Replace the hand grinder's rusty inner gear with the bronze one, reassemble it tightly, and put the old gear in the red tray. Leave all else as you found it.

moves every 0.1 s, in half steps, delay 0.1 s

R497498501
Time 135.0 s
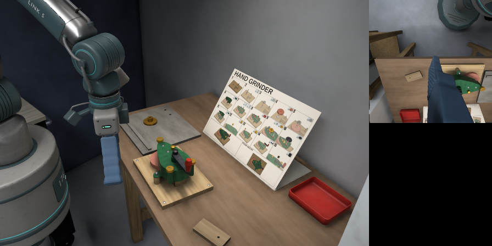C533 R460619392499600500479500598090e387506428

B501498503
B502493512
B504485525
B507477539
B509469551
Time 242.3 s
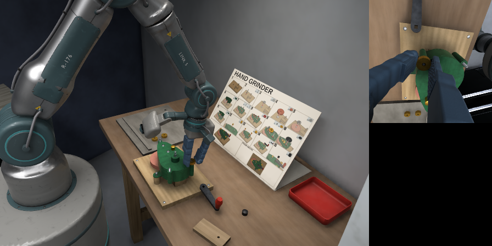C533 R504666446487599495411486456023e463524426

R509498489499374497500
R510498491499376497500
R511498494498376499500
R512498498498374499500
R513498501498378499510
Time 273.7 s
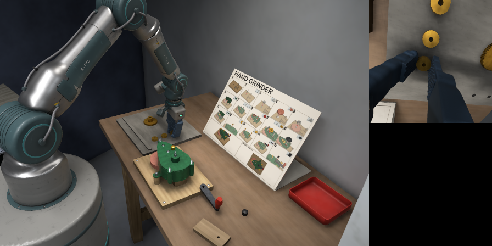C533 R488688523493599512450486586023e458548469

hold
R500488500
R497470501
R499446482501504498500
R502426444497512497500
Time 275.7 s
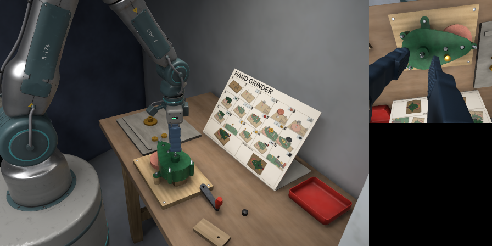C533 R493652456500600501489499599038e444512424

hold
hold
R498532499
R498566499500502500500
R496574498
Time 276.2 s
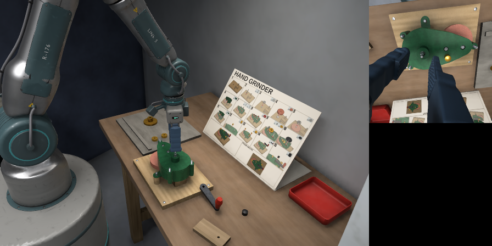C533 R493654456501600500489500599038e445513425

R498554499
R498528495
R498514490
R499504493500500500500
R498502495500500500473
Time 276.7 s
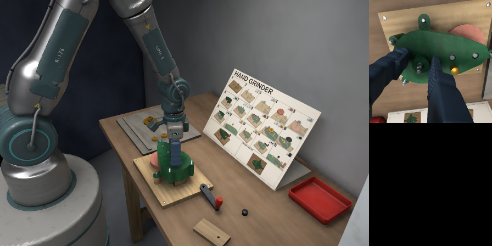C533 R493666455500600500490500599038e453519430

hold
hold
hold
hold
hold
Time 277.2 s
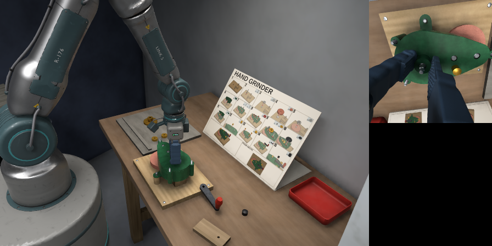C533 R493666454500600500490500600026e454519430

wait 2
R498494499
R498484499
R498474499
R496466500
R496458500
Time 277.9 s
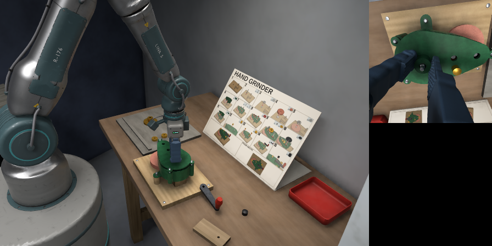C533 R493664454500600500490500599025e452518429

R497454501
R498452499
R504458500
R541470500
R584486501
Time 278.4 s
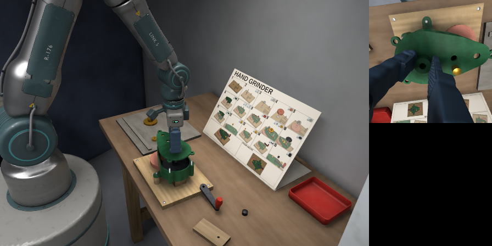C533 R494654454500600500490500599025e446513425

R611496500
R615500501
R609500499
R607504498
R608506501
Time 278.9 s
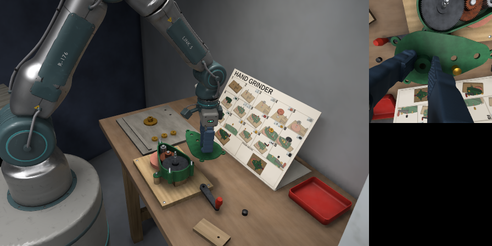C533 R521655454499600500490500599025e459521426

R606510502
R589524501
R565546500
R535574500
R511594500
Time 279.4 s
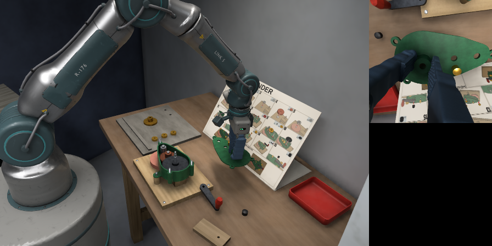C533 R544663455499600500490500599025e475534428

R497606501
R496602500
R496572500
R496538500
R496516500
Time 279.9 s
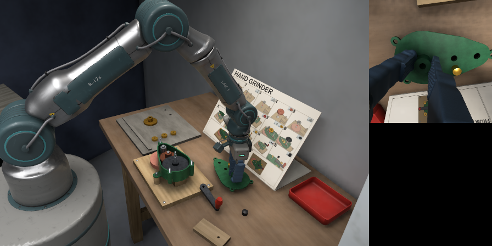C533 R545686455500600500490500599025e486549432

R494514499
R496508498
hold
R498496499
hold
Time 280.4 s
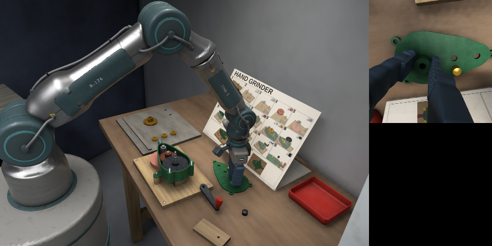C533 R544690454500600500490500599025e488551432

hold
R497498501498500499513
hold
hold
R496498498
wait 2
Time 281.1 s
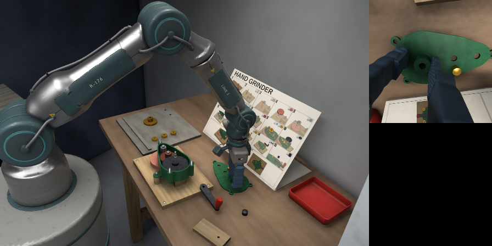C533 R544690455500600500490500599039e488551432

R497486501
R496462505
R498426506503492499497
R497392503504480500497
R496374500506470501500
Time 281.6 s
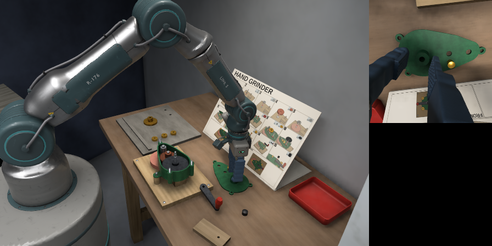C533 R544680455501600501486499599039e485547432

R493370501507466503500
R470394500507464505500
R432432497507464505500
R395466496507464505496
R376482495507464505500
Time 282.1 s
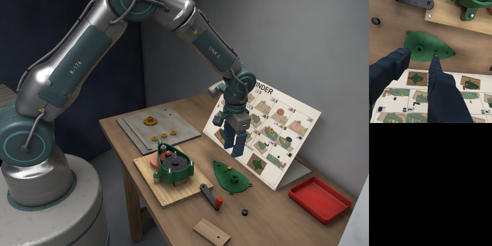C533 R536656455498600507458493590032e472530426

R370488494507464505500
R366492493506464507500
R366490493506464507497
R368488494505464509500
R389494494503468508500
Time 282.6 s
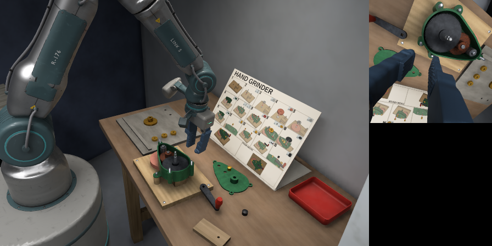C533 R504653454491599510432487572029e455517422

R425508496502478505500
R461516499503488503500
R483512499
R494502498
hold
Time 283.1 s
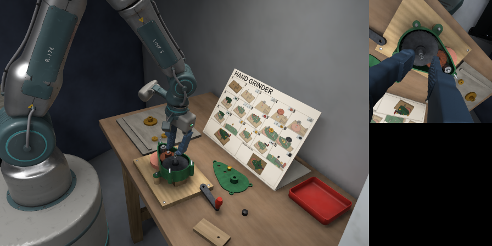C533 R491655454487599511423483562029e449514422

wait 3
R497498501
hold
hold
R496498500
hold
hold
R498536499
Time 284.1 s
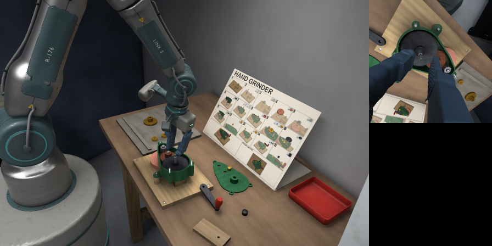C533 R491655454487598511423483562029e449514422

R498570499
R498580499
R500554500
R499528497
R499512497
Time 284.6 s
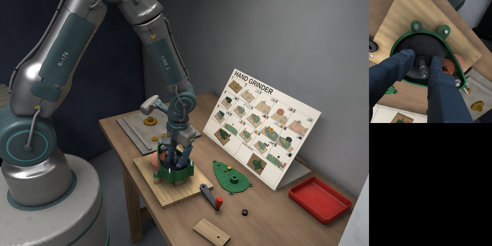C533 R491669454486598511423483562029e459521427

hold
hold
R496502498499500502490
R496502498499500502490
R496502498500500500490
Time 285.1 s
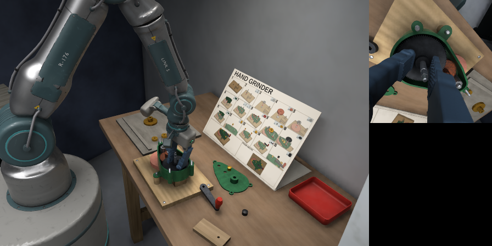C533 R491670453487599511423483562028e460522427

R496502500500500500488
hold
hold
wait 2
R496498500
R496494500
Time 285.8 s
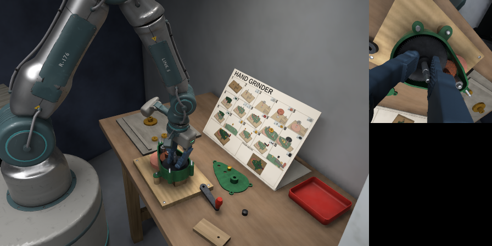C533 R491670453487599511423483562021e460522427

R496484500
R497474501
R498462499
R498460499
R498468499
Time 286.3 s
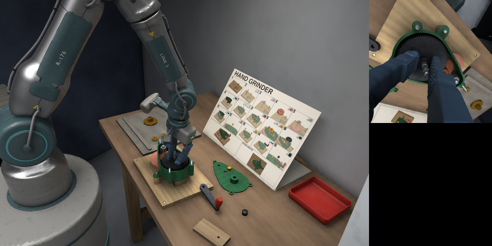C533 R491665453487599511423483562021e458520426

hold
hold
hold
hold
R496472498
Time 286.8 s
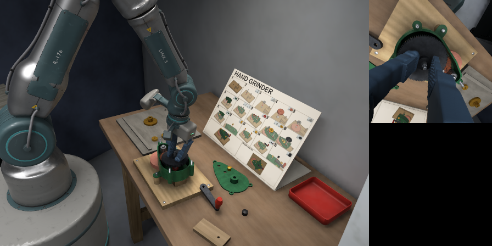C533 R491663454486598511423483562021e455518425

R496450498
R496436498
R499442506
R521462537
R541484572
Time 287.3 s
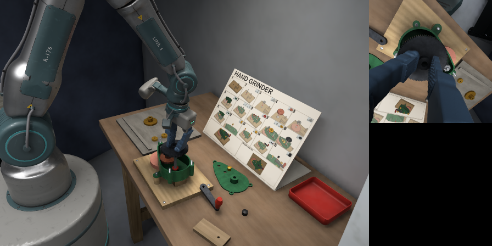C533 R491652454487599511424483562021e448514421

R554504593
R554512593
R552522587
R549530584
R547544583
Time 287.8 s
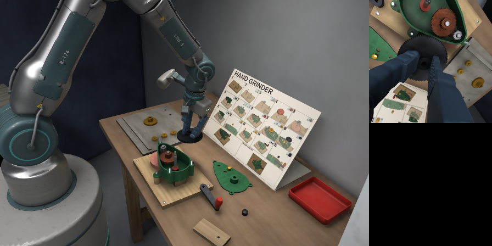C533 R505655476486598510424483562021e457521432

R545554578
R540564569
R533570555
R518584534
R508592512
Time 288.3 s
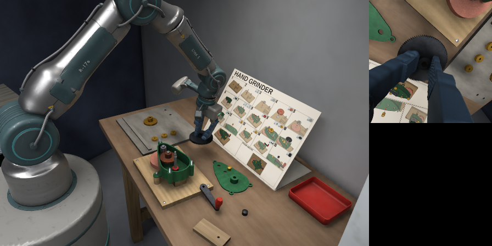C533 R515671493486598510423483562021e469538446

R500570500
R499540497
R499518497
R497516497
R498508499
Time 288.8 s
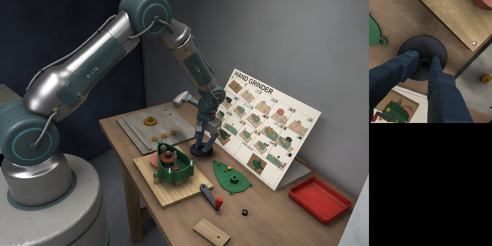C533 R516686494486599511423483562021e475548451

R498502499
hold
hold
R498500499500500500510
R498500499500500500507
hold
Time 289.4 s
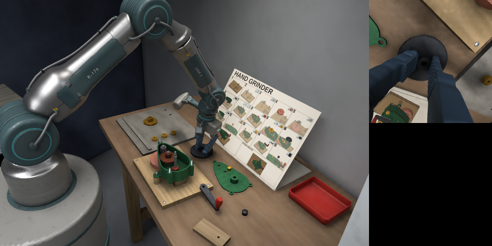C533 R516686494486598511424483562027e476549451

hold
hold
hold
R496492500
R493472501
R495440502501516498500
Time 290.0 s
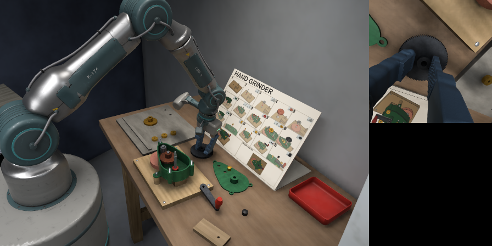C533 R516686494487599510423483562029e476549451

R496404498498544495500
R485394485493570495500
R462408462492580494500
R439434439489582495500
R426450425488584497500
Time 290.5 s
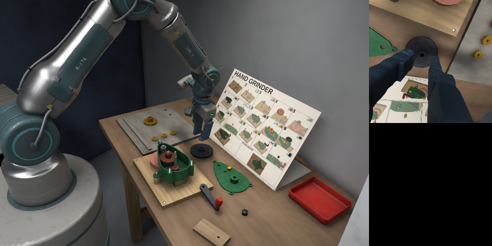C533 R513667491494599511454488588029e464533444

R418462417487584499500
R413472413489584500500
R421482420488576502500
R436488436490560502500
R458492460493538501500
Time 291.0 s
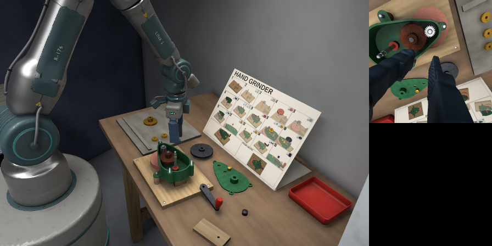C533 R493658471501600503523497597029e448517434

R480496481
R493498495499504502500
hold
hold
R499538497
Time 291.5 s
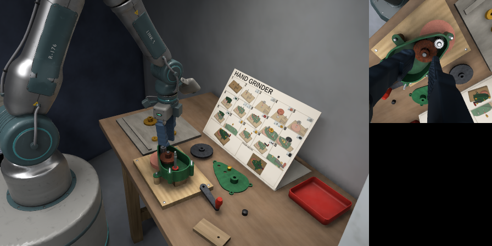C533 R488657466500600500540500592029e445515431

R499574497
R499582497
R498556499
R496528494
R494512493
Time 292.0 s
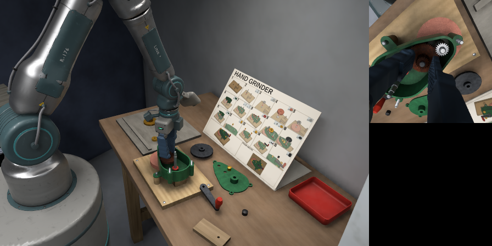C533 R489671466500600500540500592029e453522438

hold
R495502496500500500503
R495500496500500500482
hold
hold
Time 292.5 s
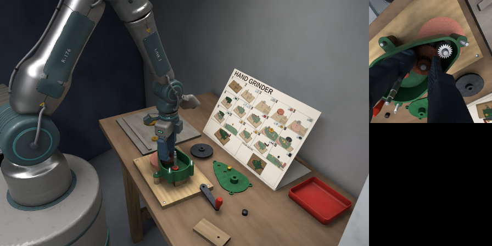C533 R489672466500600500539500592030e455523439

R494500498
hold
hold
hold
hold
R496484498
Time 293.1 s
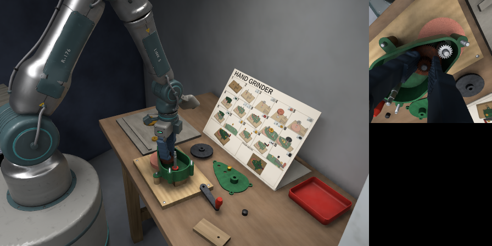C533 R488672465500600500540500592020e454523439

R496466498
R498452499
R495446502
R489440521
R478438547
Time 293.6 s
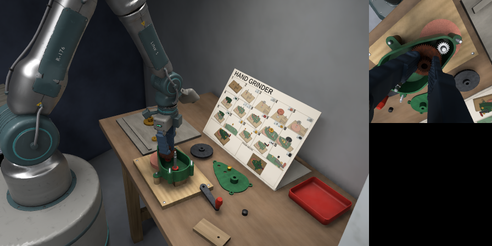C533 R488665465500600500540500592020e450519435

R464460580
R451488605
R445514618
R446526616
R449542609
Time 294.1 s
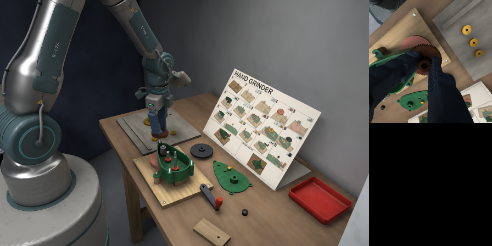C533 R479658486500600499540501592020e442518442

R451558603
R452568601
R452570601
R452568601
R455566594
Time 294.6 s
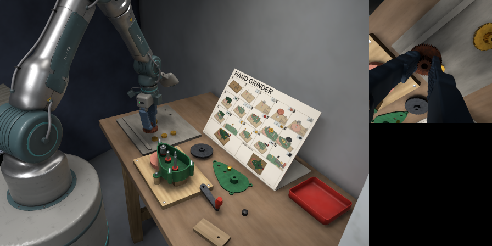C533 R467673513500600499540501592020e440531463

R471556562
R490544524
R503522499
hold
R502500496
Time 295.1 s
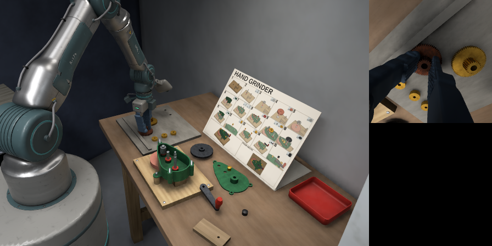C533 R461686526500600500539500592020e439543475

hold
hold
R499502497500500500510
hold
hold
hold
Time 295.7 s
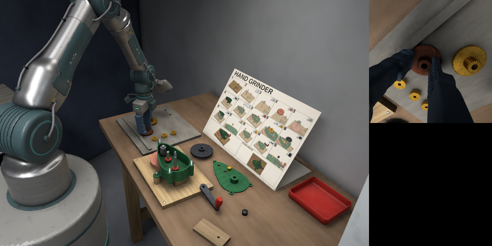C533 R462686526500600500540499592030e439543475

R501490498
R500470500
R503448514
R506436537500500500500
R507440564
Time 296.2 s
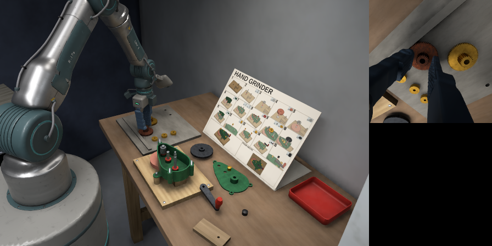C533 R462679528500600500540500592030e438540473

R510448585
R508458582500502500500
R508468567
R504478541
R502488516
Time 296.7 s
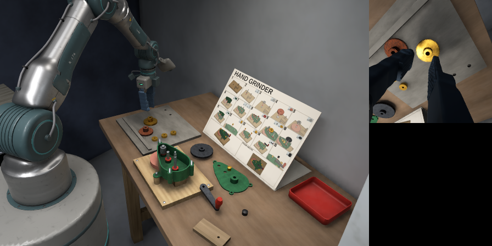C533 R464669546500600499540501591030e437544477

hold
hold
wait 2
R501498498
R503498497
hold
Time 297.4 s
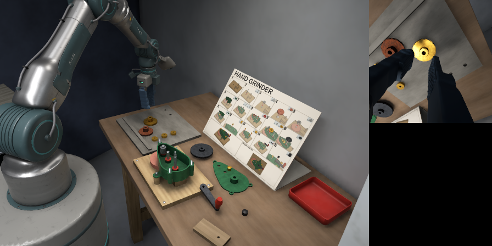C533 R464668548500600500540500591030e437544477

hold
hold
R501534494
R500568489
R500574489
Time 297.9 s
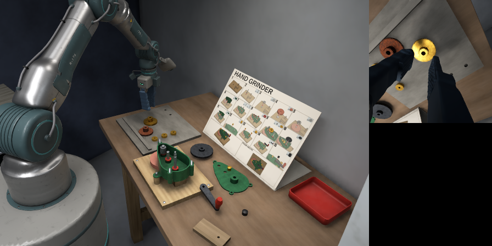C533 R465672547500600500540500591030e437545478

R500546496
R499534497
R500534496
R500528496
R499514493
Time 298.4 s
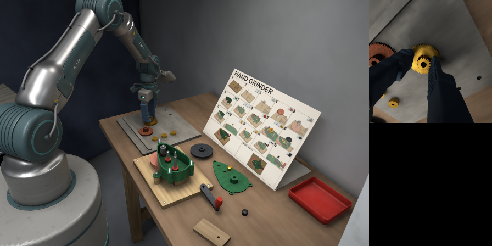C533 R465685546500600500540500591030e439553483

hold
R499502493500500500480
hold
hold
hold
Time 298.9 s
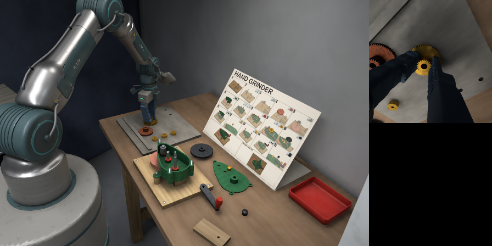C533 R464686546500600500540500591020e439553483

hold
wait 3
R500484496
R502464490
R516446457
R533444418
